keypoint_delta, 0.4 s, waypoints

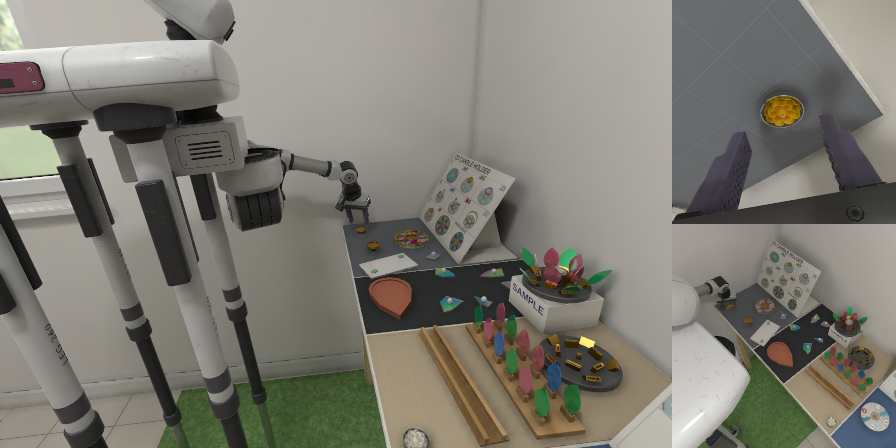R 49 486 1214, 15 94 32, -91 0 42, 54. Base. Camera 546, -3 38 93, 100 9 0

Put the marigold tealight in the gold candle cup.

R509535513499500504499499503 B500500500
